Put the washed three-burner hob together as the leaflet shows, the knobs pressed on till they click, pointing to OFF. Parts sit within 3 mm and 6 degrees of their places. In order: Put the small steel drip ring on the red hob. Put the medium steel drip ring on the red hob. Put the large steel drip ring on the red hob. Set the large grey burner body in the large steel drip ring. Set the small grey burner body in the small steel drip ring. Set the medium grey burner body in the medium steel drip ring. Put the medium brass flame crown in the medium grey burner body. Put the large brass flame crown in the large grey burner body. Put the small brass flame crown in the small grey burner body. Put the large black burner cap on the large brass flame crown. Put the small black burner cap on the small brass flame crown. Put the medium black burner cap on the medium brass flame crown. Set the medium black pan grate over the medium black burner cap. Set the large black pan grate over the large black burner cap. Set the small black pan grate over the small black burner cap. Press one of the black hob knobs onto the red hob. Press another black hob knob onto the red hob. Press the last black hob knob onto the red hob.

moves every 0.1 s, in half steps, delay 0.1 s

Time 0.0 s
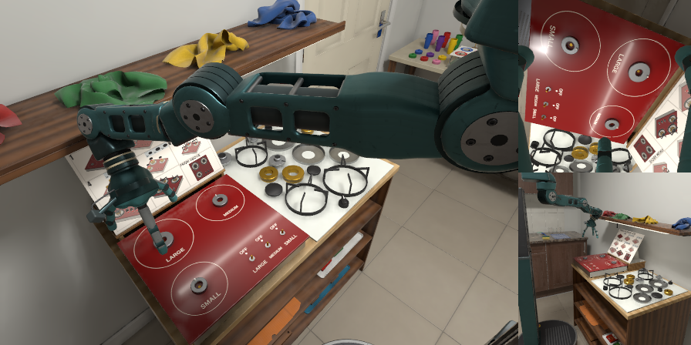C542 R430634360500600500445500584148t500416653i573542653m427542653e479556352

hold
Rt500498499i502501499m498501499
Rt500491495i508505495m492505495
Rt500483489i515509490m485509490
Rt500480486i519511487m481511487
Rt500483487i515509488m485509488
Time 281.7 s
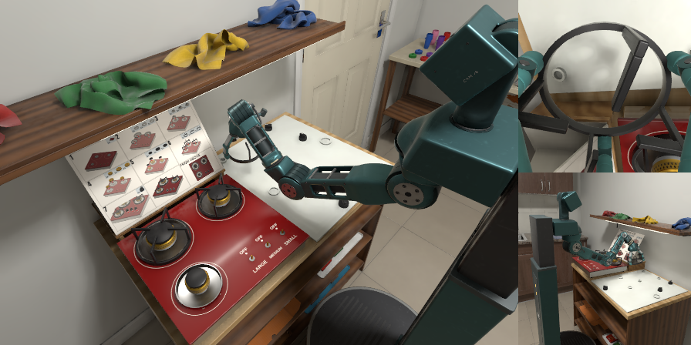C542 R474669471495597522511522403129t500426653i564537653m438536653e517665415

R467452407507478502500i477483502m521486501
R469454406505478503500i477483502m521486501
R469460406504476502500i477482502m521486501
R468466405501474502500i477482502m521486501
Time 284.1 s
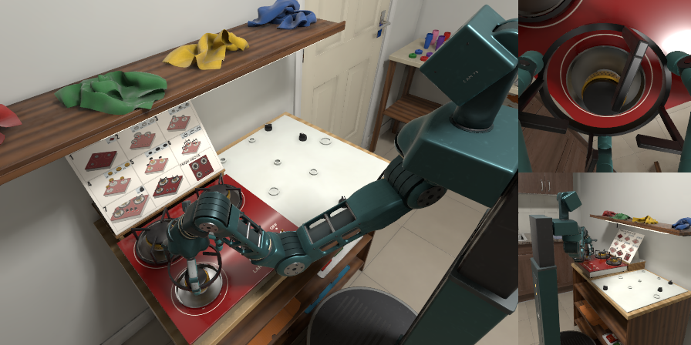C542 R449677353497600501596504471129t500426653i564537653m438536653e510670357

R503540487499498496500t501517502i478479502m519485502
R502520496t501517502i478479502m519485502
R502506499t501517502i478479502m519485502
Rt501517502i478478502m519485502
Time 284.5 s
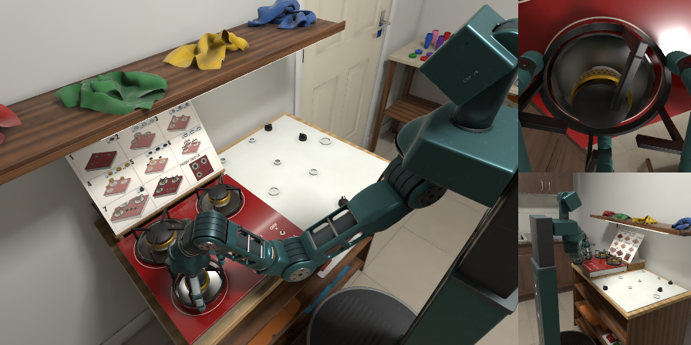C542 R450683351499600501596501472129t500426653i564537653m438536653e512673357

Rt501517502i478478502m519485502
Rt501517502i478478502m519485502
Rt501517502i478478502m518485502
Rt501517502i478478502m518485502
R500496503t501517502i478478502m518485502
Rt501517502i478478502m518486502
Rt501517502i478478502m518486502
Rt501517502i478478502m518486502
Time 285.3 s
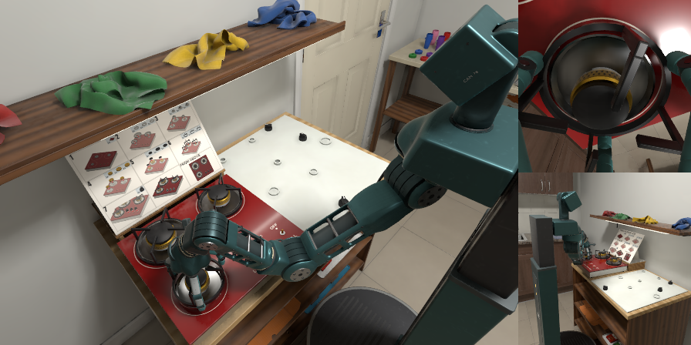C542 R450682351499600501596502472129t500426653i564537653m438536653e512672357

Rt501517502i478477502m518486502
R500498497t501517502i478477502m517486502
R499500493t501517502i478477502m517486502
R498502491t501518502i478477502m517486502
R499504493t501518502i478477502m517486502
R500504497t501518502i478477502m517486502
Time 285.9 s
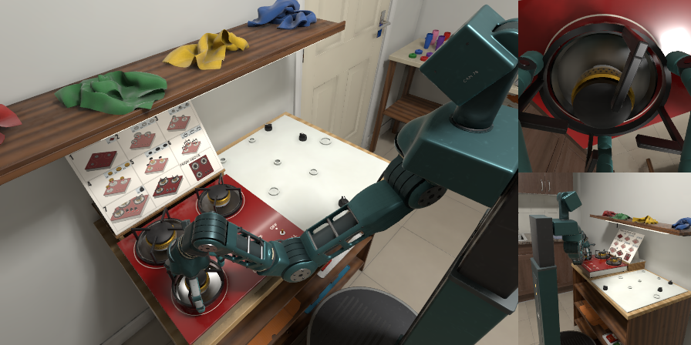C542 R449683350499600501596502472129t500426653i564537653m438536653e512672356

R500506500t501518502i478477502m517486502
R500508500t501518502i478477502m517486502
R500510500t501518502i478477502m517486502
R500510500t501518502i478477502m517486502
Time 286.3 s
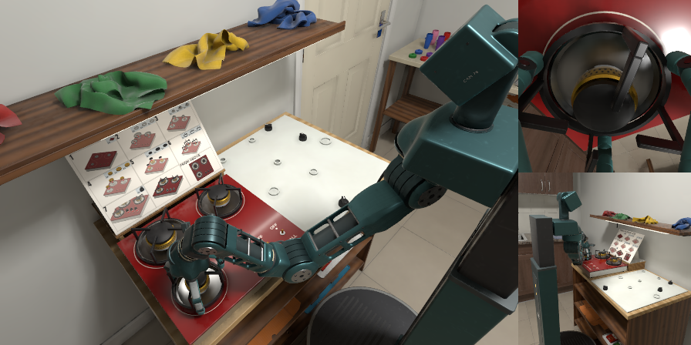C542 R449685350499600501596502472129t500426653i564537653m438536653e513674357

R501510502t501518502i478477502m516485502
R501506502t501518502i478477502m516485502
Rt501518502i478477502m516485502
Rt501518502i478477502m516485502
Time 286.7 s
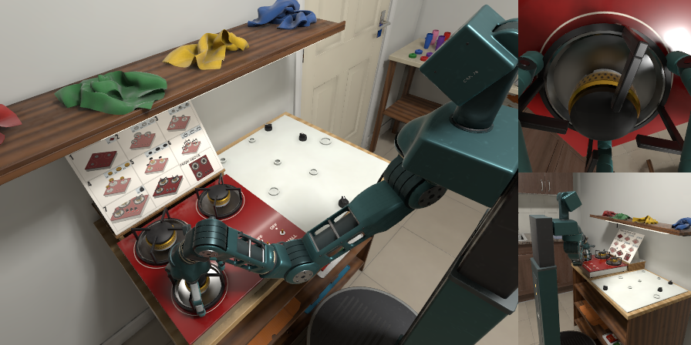C542 R449687350499600501596501472129t500426653i564537653m438536653e513674357

Rt501518502i478477502m516485502
Rt501517502i478480502m516487502
R502500499t501508501i490490502m507493501
Rt500499500i500500501m499500500
Ri501501500
Rt500498500i501501500m499501500
Rt500498500i501501500m498501500
Rt500497500i502501500m497502500
Rt500495500i505503500m495503500
Ri503502500m495503500
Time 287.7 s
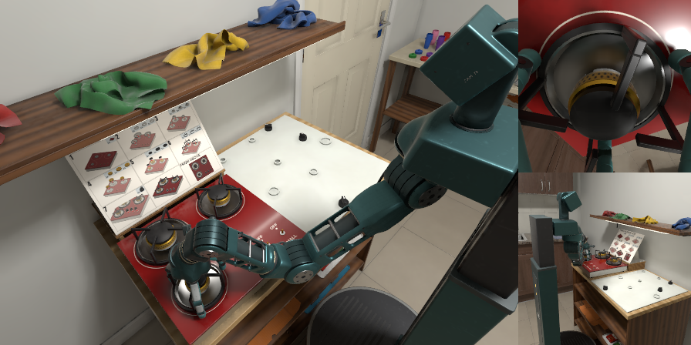C542 R449687349499600501596502472143t500420653i570540653m432539653e514675357

hold
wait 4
R500488500
R502476499
R502460499
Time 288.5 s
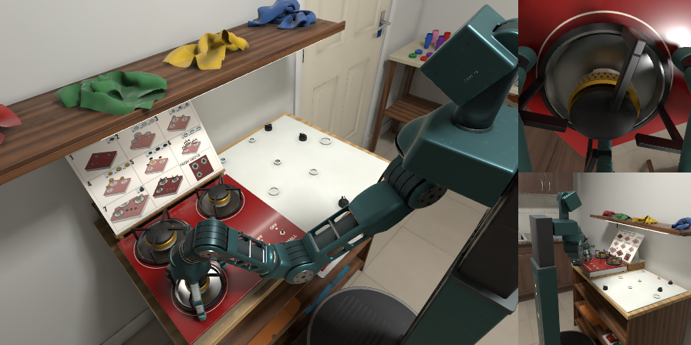C542 R449684349499600501596502472146t500418653i570541653m430541653e513673356

R502450499
R500442500
R500442500
R501450502
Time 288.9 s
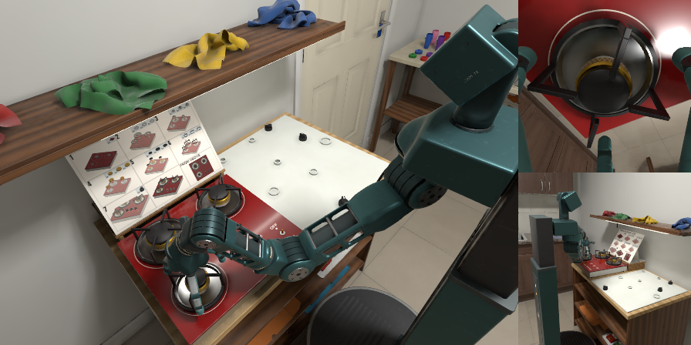C542 R449674349498600501596502472146t500418653i570541653m430540653e509667355

R503462500
R500480500
hold
hold
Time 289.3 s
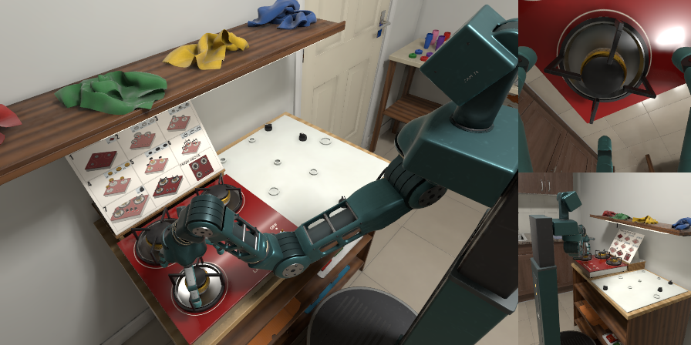C542 R450669349499600501596502472146t500418653i570541653m430541653e507663355

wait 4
R500502500
hold
hold
hold
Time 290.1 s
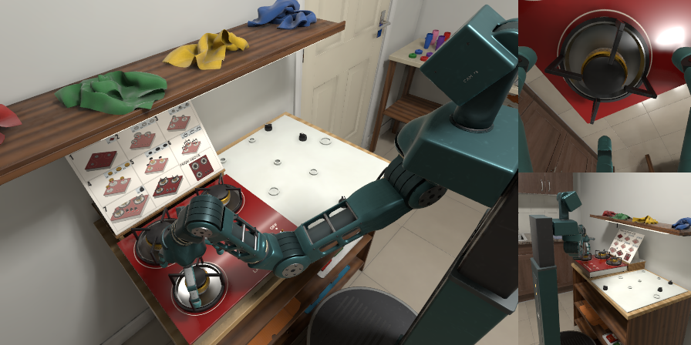C542 R450669349499600501596502472146t500418653i570541653m430541653e507663355

R499494511501504502500t500505500i496498500m504498500
R496488527501508504500t500510500i491495500m509495500
R493480548501514507500t500511499i491495499m509495499
R491474562503518510500t500509499i491495499m509495499
R491468580503524513500t500506499i491495499m509495499
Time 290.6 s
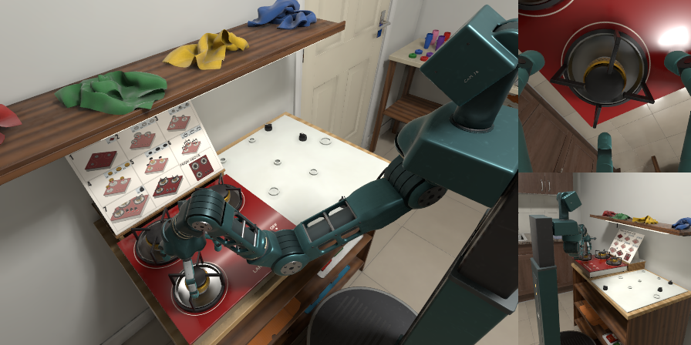C542 R448666356495600502593505465125t500429653i561535653m439535653e505662358

R491464593504528515500t500505500i489494500m510494500
R496466605504530515500t500505500i489494500m511494500
R502468605505530512500t500507500i489493500m511494500
R507472606505530512500t500508500i489494500m511494500
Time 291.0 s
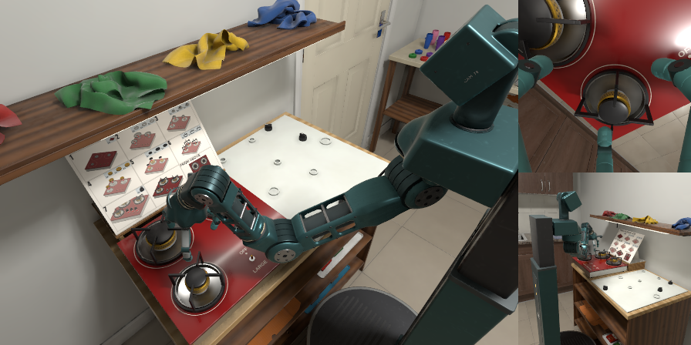C542 R447659376486599506584515447102t500436652i549528652m450529652e503661368

R510478606503530510500t500509500i489494500m511494500
R517486608505528509500t500509500i489494500m510494500
R523490609504528507500t500509500i490494500m510494500
R526498606502528506500t500509500i490494500m510494500
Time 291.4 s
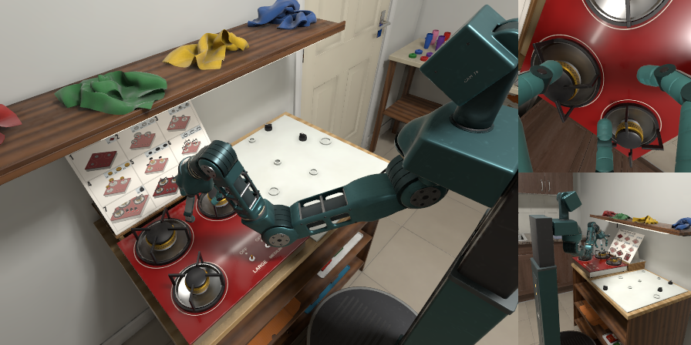C542 R450655401480597513568523430073t500448652i535520652m464521652e503661379

R528504606503528503500t500511500i496498500m509495500
R531510607503526500500t500512500i496498500m504498500
R533514605503524500500t500512500i497498500m503498500
R536518603502522499500t500502500i499499500
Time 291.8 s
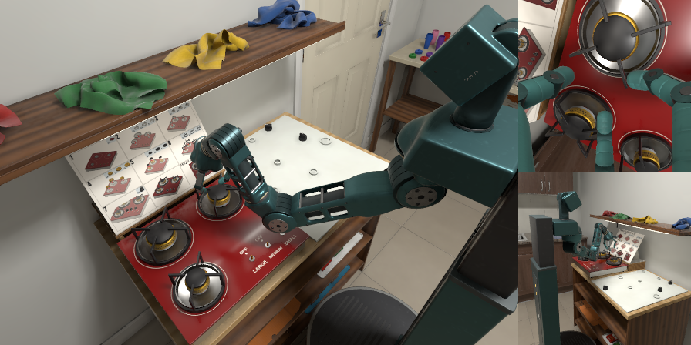C542 R455656420482597517555525420055t500460653i530517652m471517652e506663392

R537518601502520496500t500504499i492496498m508495498
R539522600502520493500t500502500i499499500m501500500
R541526599502518493500t500505500
R544528596501516492500t500504500
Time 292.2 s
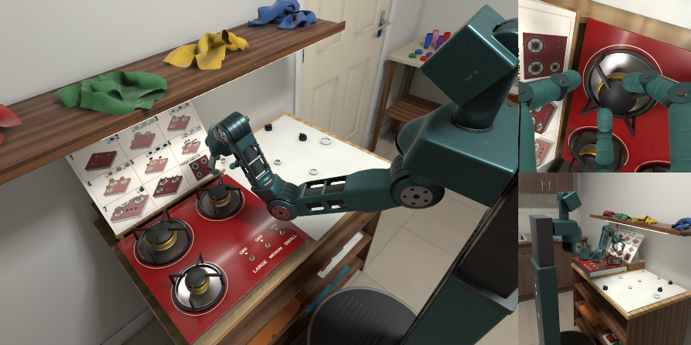C542 R464661444488597521542524413046t500466652i526515652m475515652e511665403

R545530595500516490500t500505498i494496498m506497498
R548532593500516490500t500501500i501500500m499501500
R550534591498514491500
R554534590497514490500
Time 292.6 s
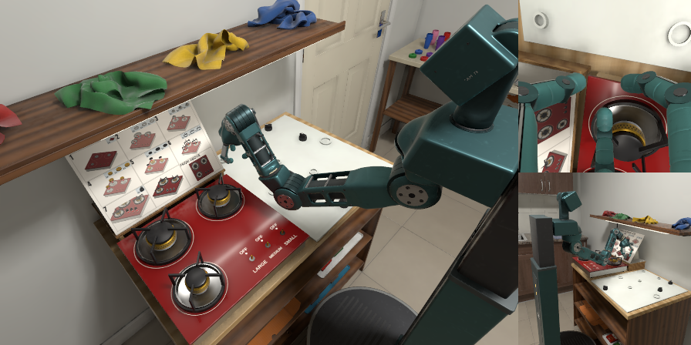C542 R473667461496598520535520409042t500469652i524514651m476514651e517666414

R558534589497514490500i502501501
R560532588495512491500
R560532585494510492500
R563530585494512492500
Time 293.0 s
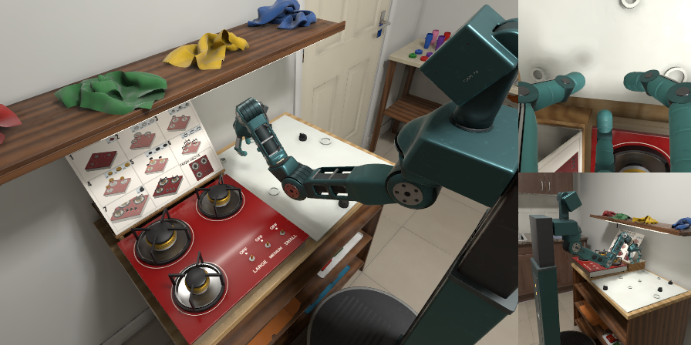C542 R485674479505599517528515405047t500468652i527516652m473516652e524666424

R565528584494512492500
R566524586492510496500
R567522584490510498500
R570520585492510499500
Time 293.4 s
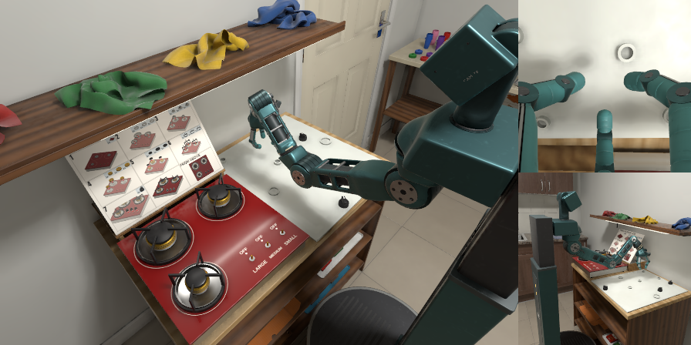C542 R499680497510599510521508402047t500468652i527516652m473516652e532662435

R572518583491510502500
R575518581493510504500
R577518577494512505500
R581522573496512508500
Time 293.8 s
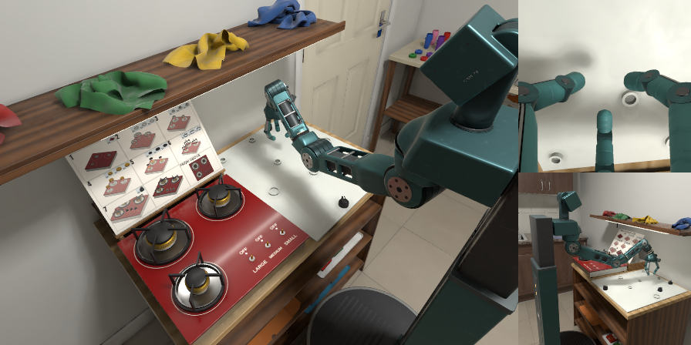C542 R516684515509600501512500401047t500468652i527516652m473516652e542655445

R580524569499514511500
R575526560500514510500
R566522549500514510500
R553520536502510509500
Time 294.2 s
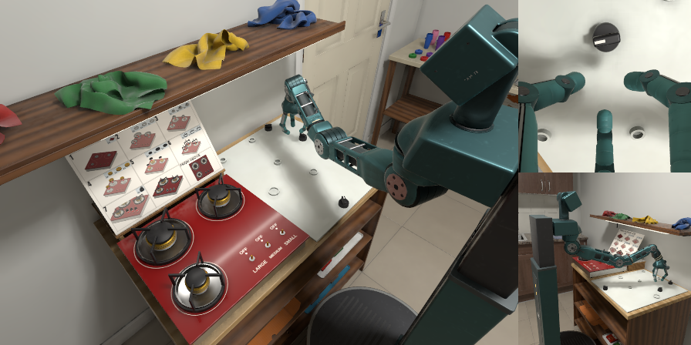C542 R530689527503600500503500400047t500468652i527516652m473516652e552651451

R540514526502508506500
R520508515
R507502505
hold
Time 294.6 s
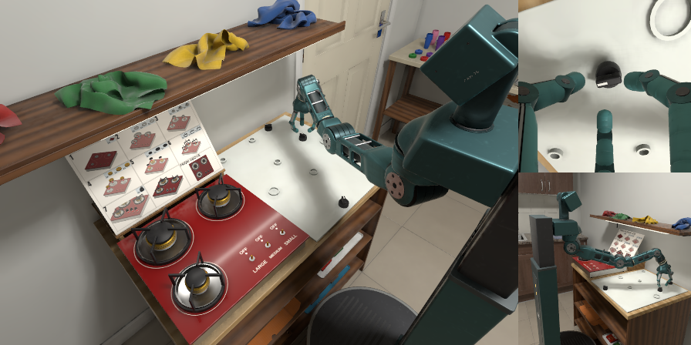C542 R537691532499600500499500400047t500468652i527516652m473516652e556650453

hold
hold
R501502494
R501508489500502500500
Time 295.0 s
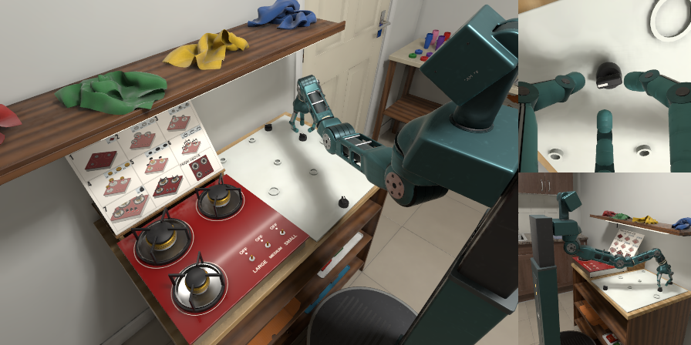C542 R537691531499600500499500400047t500468652i527516652m473516652e556651452

R500522490
R499534496
R500540500
R500538500
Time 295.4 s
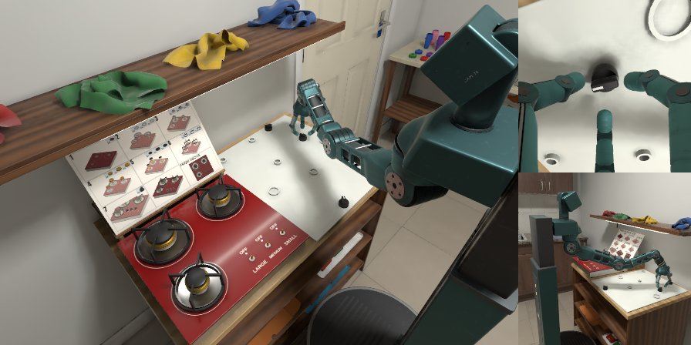C542 R537697530499600500498500400047t500468652i527516652m473516652e556655451

R500530500
R498520501
R500510500
R500504500
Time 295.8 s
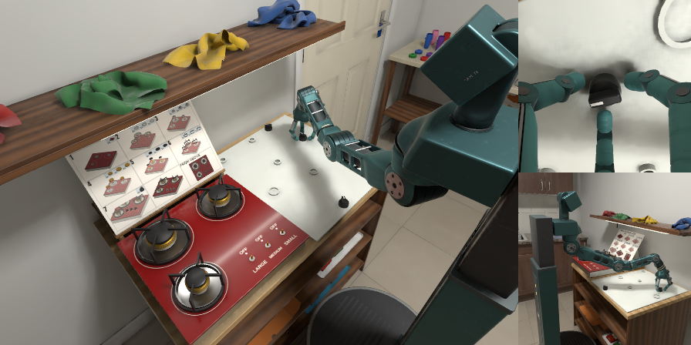C542 R537702530499600500498500400047t500468652i527516652m473516652e556657450

R500502500
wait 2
Rt500502500i498499500m502499500
Rt500505500i496497500m504498500
hold
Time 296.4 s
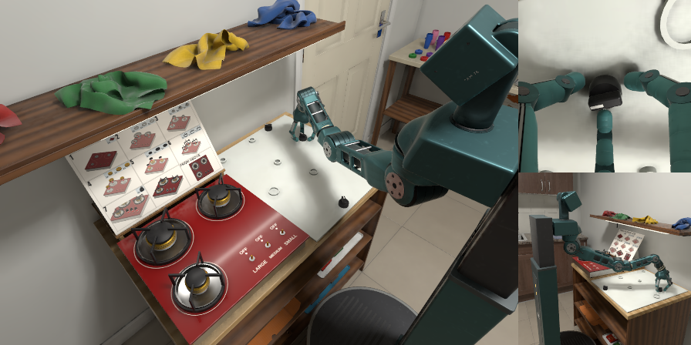C542 R537702530499600500498500400045t500469652i527515652m473515652e556657450

Rt500504500i496497500m504498500
Rt500504500i496497500m504498500
Rt500504500i496498500
Rt500504500i496497500m504498500
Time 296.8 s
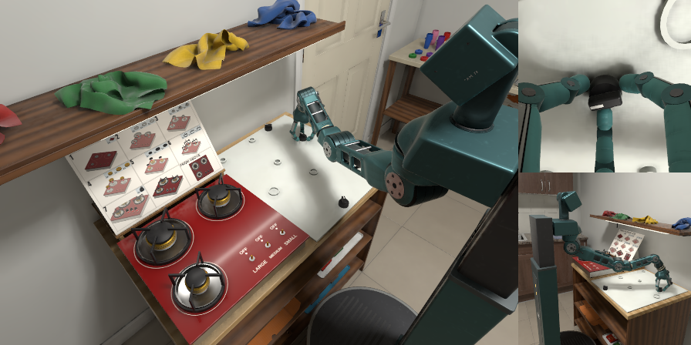C542 R537702530499600500498500400033t500475652i522512653m478512652e556657450

Rt500499500i499500500m504498500
Rt500502499i497498499m502499499
Rt500506497i492495496m506496497
Rt500511496i487493494m510494495
Rt500508497i490494495m509495496
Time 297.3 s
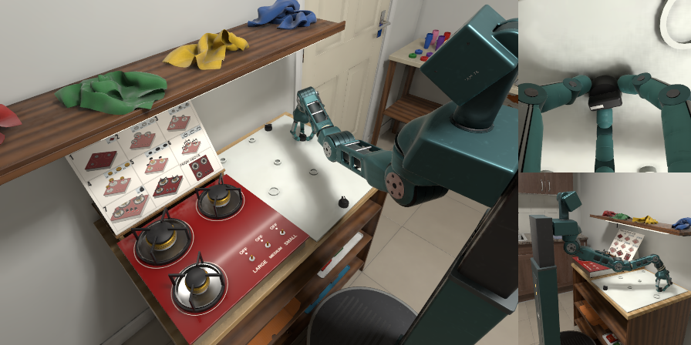C542 R537702530499600500498500400030t500476652i520512652m480512652e556657450

R500496500
R500484500
R496470498502500499500
R488452492505498496500i490494496
